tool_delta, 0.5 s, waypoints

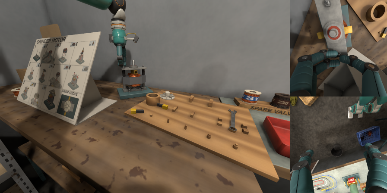R 393 4 -203, 0 100 0, -72 0 70, 126, tips 0 -75 146, 12 74 147, -12 74 147. L -109 56 500, 0 100 0, 12 0 -99, 0, tips 0 10 130, 12 -10 131, -12 -4 129. Base. Head 44 23. Camera 199, 0 38 92, 100 0 0

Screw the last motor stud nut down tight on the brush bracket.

R500500500 L503504500500500378507t500500500i500500499m500497501 B500500500
